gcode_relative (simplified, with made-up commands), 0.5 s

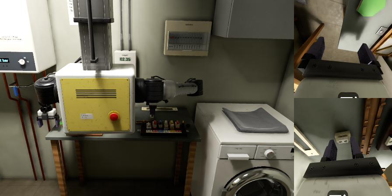R 501 -284 57, 0 0 -100, -100 5 0, 40. L 327 394 55, 0 0 -100, 0 -100 0, 94. Base. Camera -829 -147 698, 93 -7 -37, -6 -100 2

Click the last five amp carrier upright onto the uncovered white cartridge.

T1 G91 G1 X0.6 Y1.5 Z-22.8
